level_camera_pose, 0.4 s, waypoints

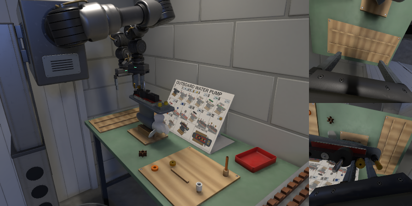R -92 293 1108, 0 100 0, -84 0 54, 27. L -198 347 1312, 0 100 0, -82 0 -57, 110. Base. Camera 560, -1 34 94, 100 3 0
R477573527500600500416500554027 L451587578500600500418500443110 B500500500

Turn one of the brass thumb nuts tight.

R477573527500600500403500524038
